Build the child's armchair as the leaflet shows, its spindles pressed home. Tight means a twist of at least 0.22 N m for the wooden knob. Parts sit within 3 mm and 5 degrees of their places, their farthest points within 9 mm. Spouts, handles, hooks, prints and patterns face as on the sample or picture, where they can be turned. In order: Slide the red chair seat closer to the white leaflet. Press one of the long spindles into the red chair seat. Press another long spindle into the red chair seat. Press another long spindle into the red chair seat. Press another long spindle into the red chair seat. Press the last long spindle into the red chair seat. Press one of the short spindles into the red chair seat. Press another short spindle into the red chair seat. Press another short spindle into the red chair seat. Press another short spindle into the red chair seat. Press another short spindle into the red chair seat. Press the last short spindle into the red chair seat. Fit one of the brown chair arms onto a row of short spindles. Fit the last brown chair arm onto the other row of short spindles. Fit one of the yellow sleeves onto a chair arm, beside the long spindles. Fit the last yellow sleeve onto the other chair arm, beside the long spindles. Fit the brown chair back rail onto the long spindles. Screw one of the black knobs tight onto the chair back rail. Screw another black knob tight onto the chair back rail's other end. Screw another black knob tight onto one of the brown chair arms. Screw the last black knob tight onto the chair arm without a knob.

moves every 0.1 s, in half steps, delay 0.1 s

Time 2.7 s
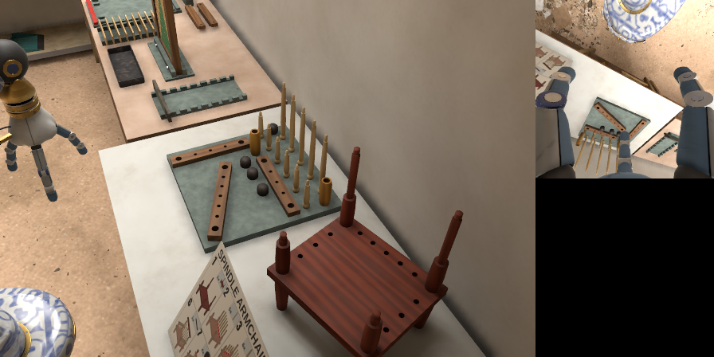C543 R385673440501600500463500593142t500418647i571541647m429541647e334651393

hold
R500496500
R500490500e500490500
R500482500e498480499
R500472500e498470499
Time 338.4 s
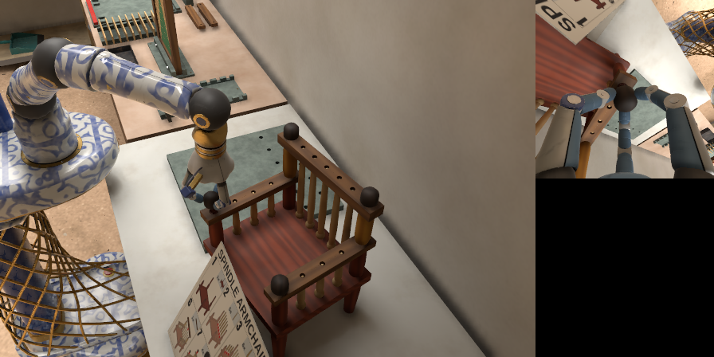C543 R468691438492599510442487580029t500477646i521512646m481511646e398624462

R504508502
R502510502498500500500
R500510500
R498508500
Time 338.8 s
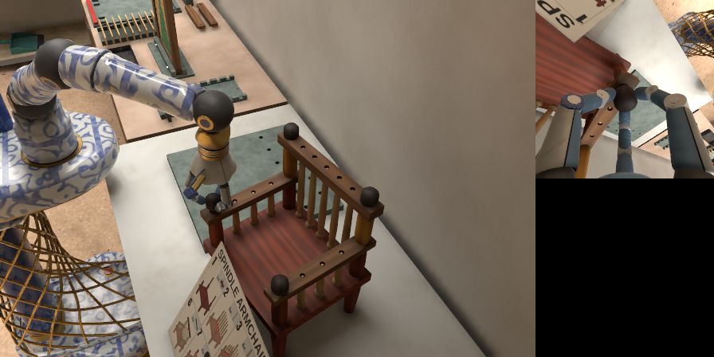C543 R469693438492599509442488580029t500477646i521512646m481511646e399624462

R500508500
Ri489493495m511495496
Rt500507498m509496497
Rm511495496
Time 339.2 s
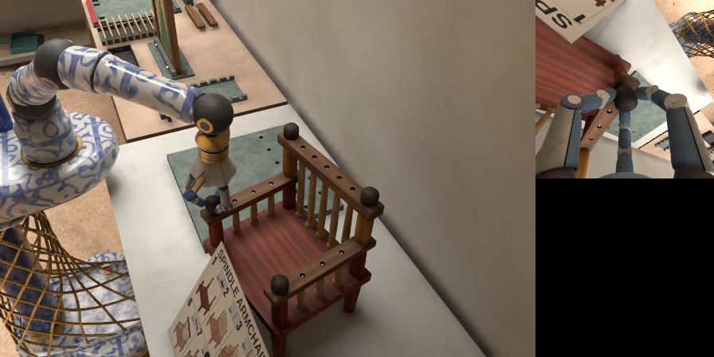C543 R468694438492599509442488581029t500478646i521512646m481511646e399624462

R500502500t500508497
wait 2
R500502500496542504500
R500502500493586510500
R500502502491602511500
R500502502491604511500
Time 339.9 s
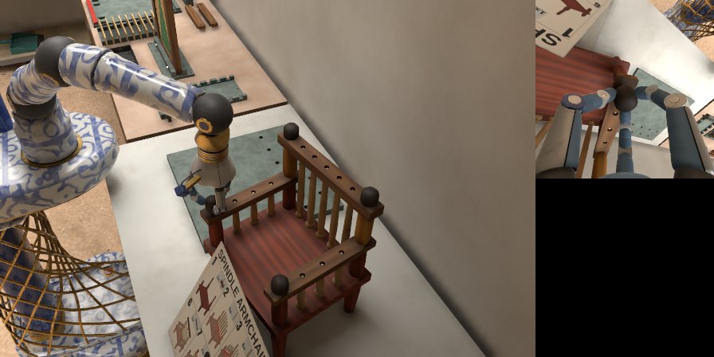C543 R469694438492599509480489597029t500478646i522512646m482511646e400623465

R500502502491604509500i487494494m509495496
R500502502491602509500
R500502502491602511500
R500502502491602511500e507498511
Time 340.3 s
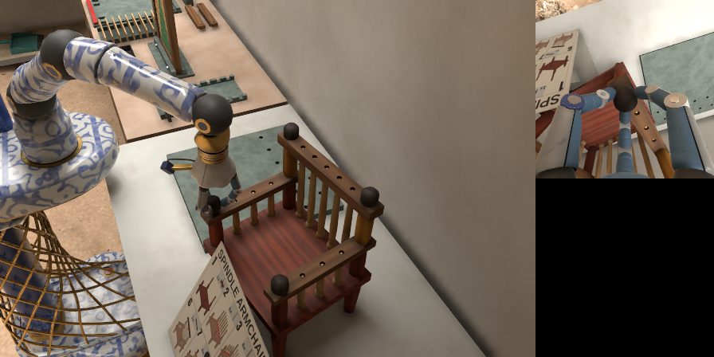C543 R468694438492599509557497582029t500477646i522511646m482510646e402622468

R500500504491602511500
R500500504491602511500
R500500504491602511500i488495496m508496497
R500500504491602509500
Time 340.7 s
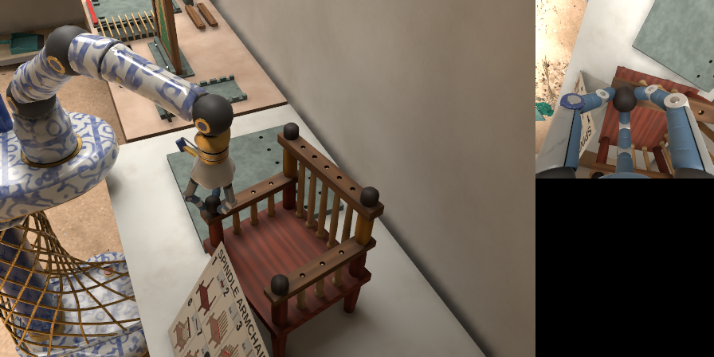C543 R468694438492599509598507518029t500476647i521511645m482510645e403621471

R502500504491602509500
R502500504491602511500i491494496
R502500504493604512500
R502500504491604509500
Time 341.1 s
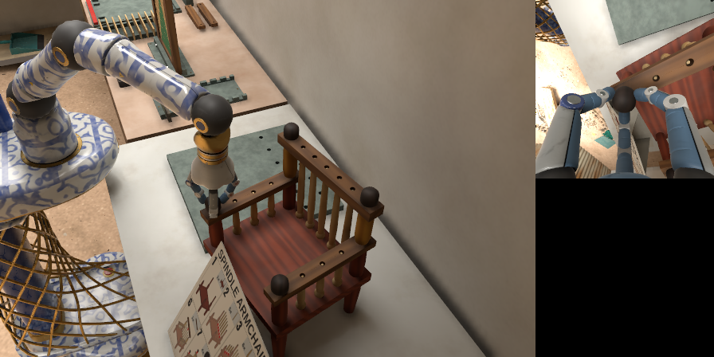C543 R468694438492599509581512442029t500476647i519512645m481510646e406621475

R502500504491602509500
R504500504491602511500t500511495i494493497m510495496
R504502502491602511500
R504502502491602509500m510492495
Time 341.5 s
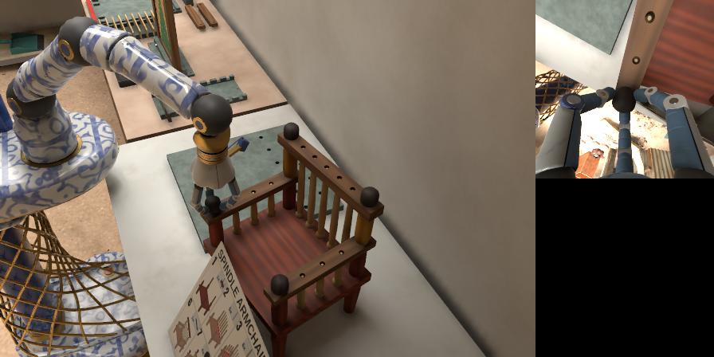C543 R468694438492599509504509401029t500477646i519511644m481513647e408621479

R502502502491602509500
R502502502491602509500m510489494e507502509
R502500502491602509500
R502500502491602509500i493496498m510488494
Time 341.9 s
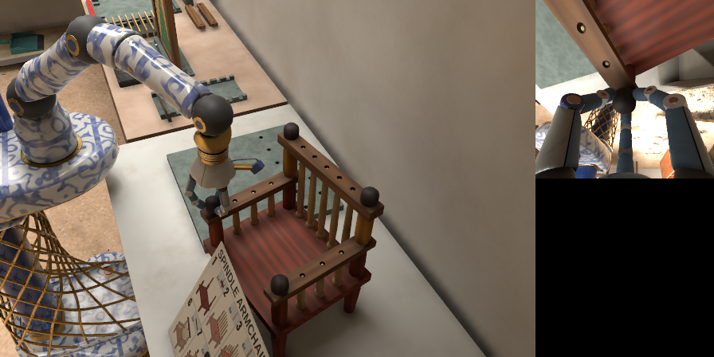C543 R468695438492599509440502420028t500478645i519510644m481513647e410621481

R502500502491602511500
R502500502491602511500t500506498i494497498m508491496
R502502502491602511500t500502500i497499499m503498499
R502502502491596507500t500499500i500500499m500501500
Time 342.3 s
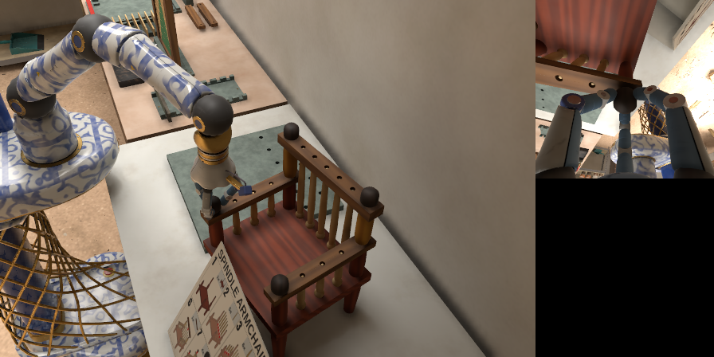C543 R468695438492599509401493487029t500479645i520511645m480512647e412622485

R502502502486560495500t500498500i500500499m499502500
R498500504481512487500t500497500i500501499m498501500
R496498504489456487500t500497500i500501500m498501500
R498498502496412494500t500496500i502502500m497502500
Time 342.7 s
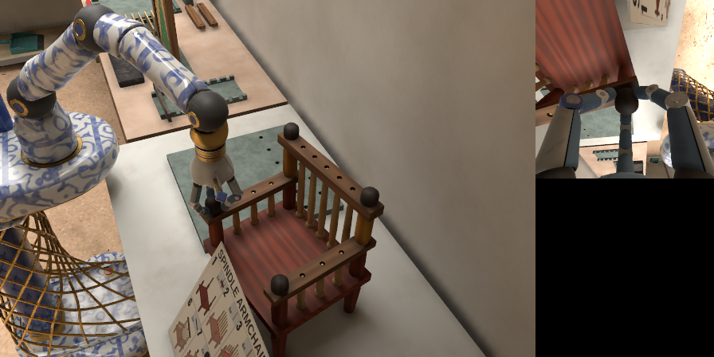C543 R468695439499600501401499517034t500476645i523512645m478514647e409616490

R500498498500394498500
R500500500500392500500
R500500500500394500500t500498501m497501500
R500498500502394500500t500498501i501501501m498500499
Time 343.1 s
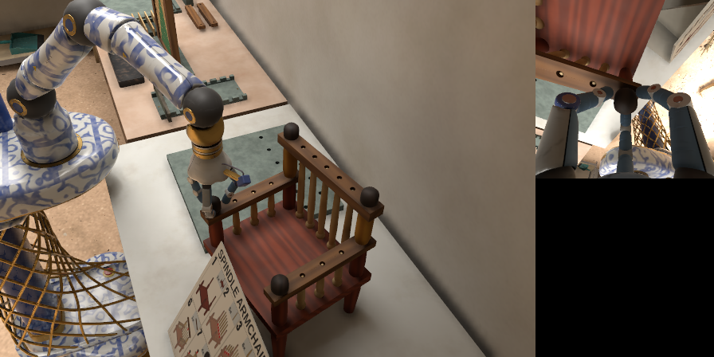C543 R468695438500600500419500441040t500473645i524513645m476516647e406615487

R500498500502392498500t500498501i501502501
R500500500502392498500t500498500i501502501
R500500500500394500500i501501501
R500500500500394500500t500499500m499499500e486498477
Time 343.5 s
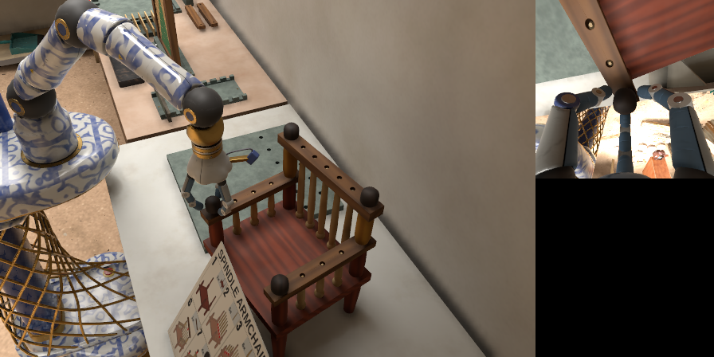C543 R468695438500600500499500400044t500470646i526515646m474516646e404614484

R500500500502392498500
R498500500502392498500
R500500502500392500500
R500498500500394500500
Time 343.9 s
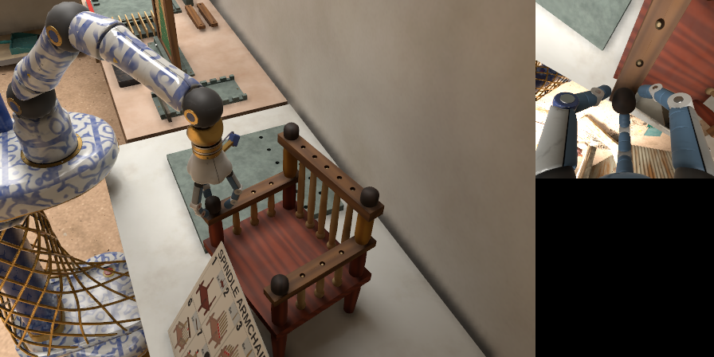C543 R468695438500600500566500425044t500470646i526515647m474515646e401614479

R500498500502394500500
R500500500502392498500
R500500500502392498500
R500500500500394500500
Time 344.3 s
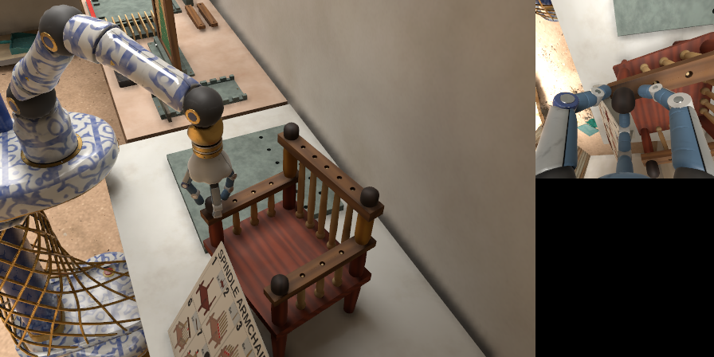C543 R468695438500600500600500498044t500470646i526515647m474515646e399614475

R500500500500394500500
R500500500502392498500
R498500500502392498500
R498500500500392500500t500502500i498499500m502499500
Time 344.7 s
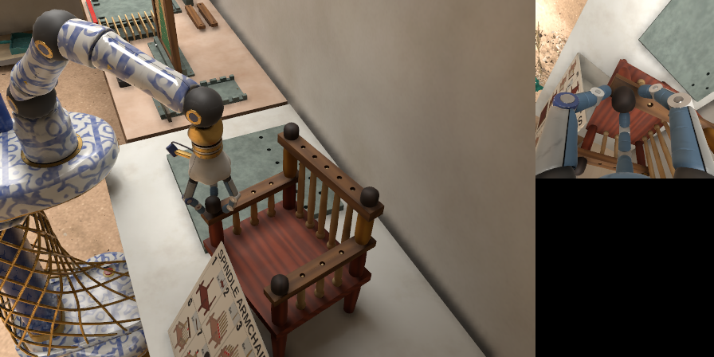C543 R468695438500600501569500572044t500470646i526515647m474515646e397615471

R500498500500394500500i497498499e490506477
R502498500500394498500t500505499i492495497m507496498
R500500500500392498500t500500501i499499500m501500500
R500500500500392498500t500503499i496498499m504498499
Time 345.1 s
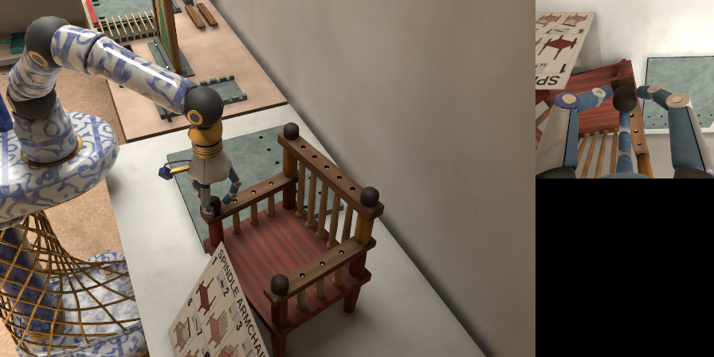C543 R468695438500600500494500600036t500473646i522513645m478513646e394616467

R500500500500394498500t500506498i493496498m507496498
R500500500500402500500t500510497i488493496m511494496
R500500500500438500500i489493496
Rt500507498i490492495m509496496
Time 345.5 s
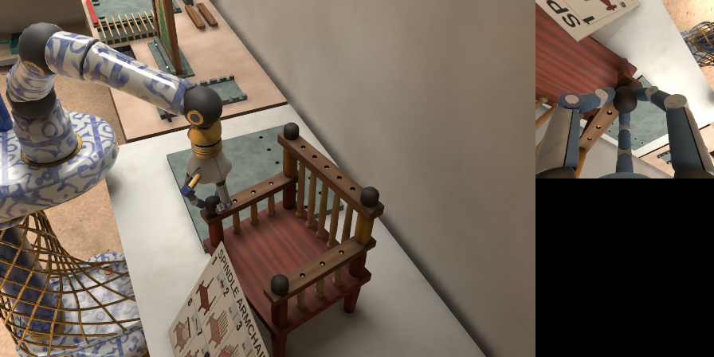C543 R468695438500600500428500569029t500477645i520513646m481510645e393618463

hold
R500500500500500500500t500505498i492493496m507497497
Rt500503499i494494497m505498498
R500498500500508500500
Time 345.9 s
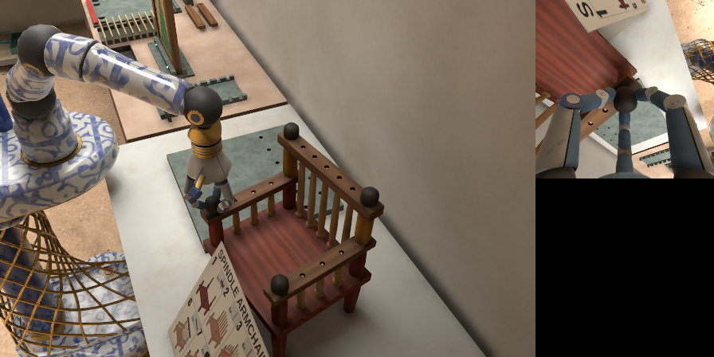C543 R468695438500600500425500566029t500477645i519513646m481511645e393618463

R500500500500546500500
R500500500500586500500
R502500500500602502500i492496497m505496498
R502500500500606502500t500505498i490496497m506495498e509498515
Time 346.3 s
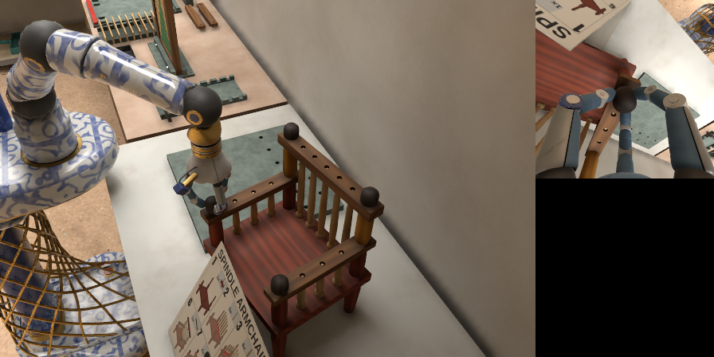C543 R468695438500600500470500595029t500477645i520511646m482512645e394616466

R500500500500608500500t500506498i489496496m507494497
R500500500500606500500t500507497i488496495
R500500500500606502500
R500500500500606502500
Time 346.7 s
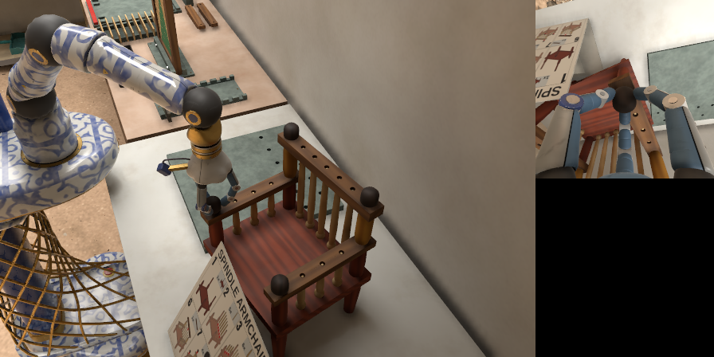C543 R468695438500600500550500587028t500477645i519511645m481511645e396615470

R500500500500606502500i489497496
R500500500500606502500
R500500500498606502500
R500500502498606502500
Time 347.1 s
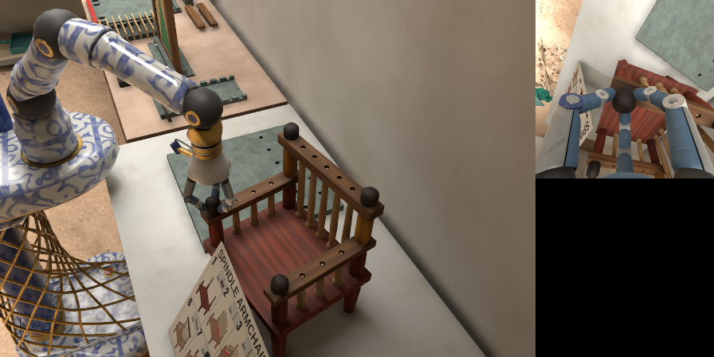C543 R468695438500600500597500523028t500477645i519511645m481511645e398614475

R502500502500606500500
R500500500500606500500i491496496m509494496
R500500502500606502500e507500513
R500500502500606502500
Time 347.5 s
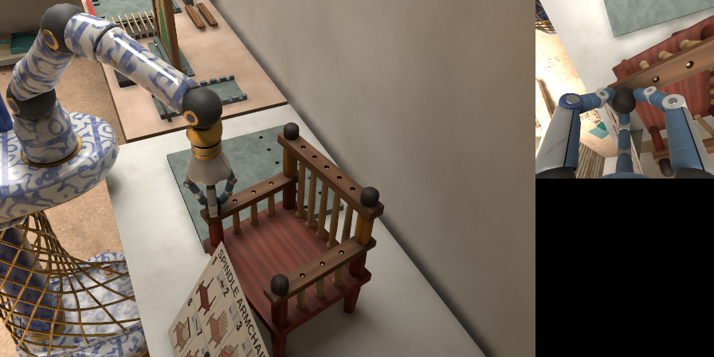C543 R468695438500600500577500437028t500477645i518511645m480510645e400614478

R500500502500606502500
R502500502498606502500
R502500502498606500500
R500500502500606500500
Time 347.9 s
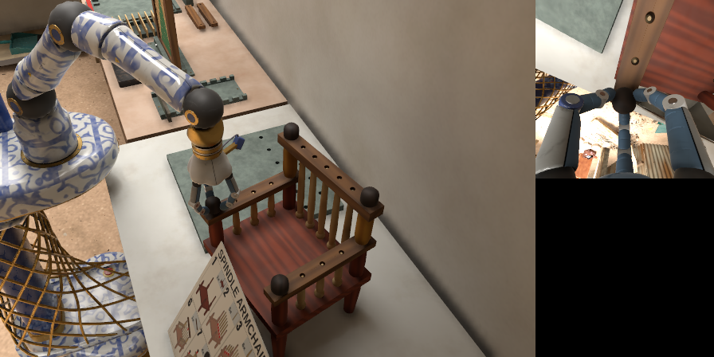C543 R468695438500600500517500401028t500477645i518512645m480511645e403614482

R500500502500608500500
R502500502498608502500
R502500502498606502500
R502500502500606500500
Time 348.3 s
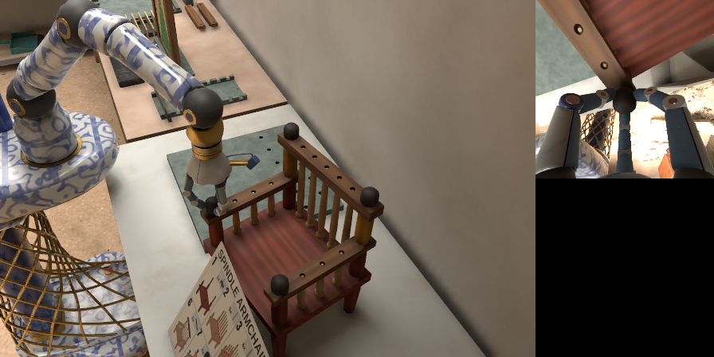C543 R468695438499600500439499421028t500478645i518512645m480511645e406615486

R502500502500606500500i491496496
R502500502498606500500t500504499i493497498m507494497e509504513
R502500502498606500500t500501499i497499499m502498499
R502500502500590500500t500499500i501500500m499500500
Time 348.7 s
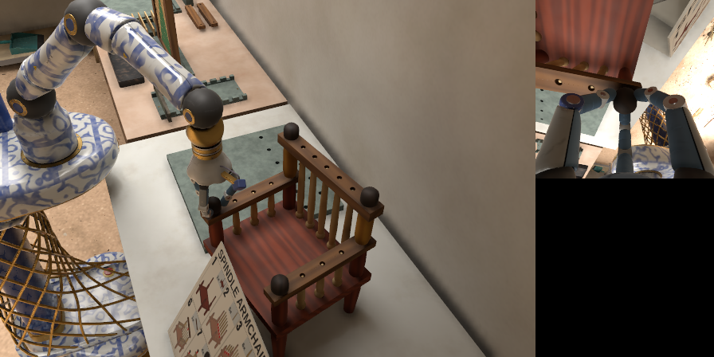C543 R468695438500600500400500491029t500477645i519513646m480512645e408616490

R502500502500514500500t500499500m499500500
R500500500500434500500t500498500i500501499m498501500
R498500500500400500500t500497500i500500499m498501500
R500500500502392500500t500497500i502500499m498502500
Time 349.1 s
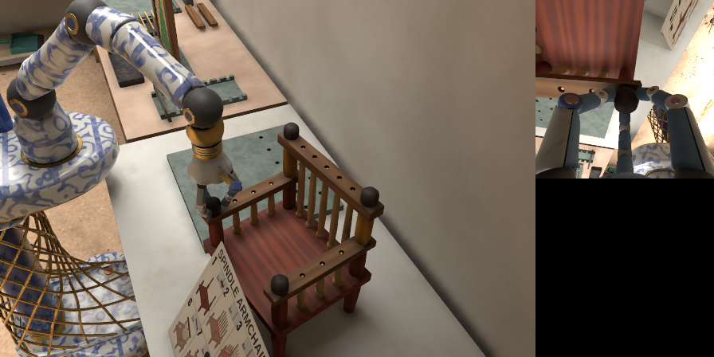C543 R468695438500600500407500464034t500475645i521514646m478513646e407615489

R500500500502392500500m498501500
R500500498500392498500
R500500500500392498500t500498501i502501501m498501500
R500500500502394500500t500497501i503501501
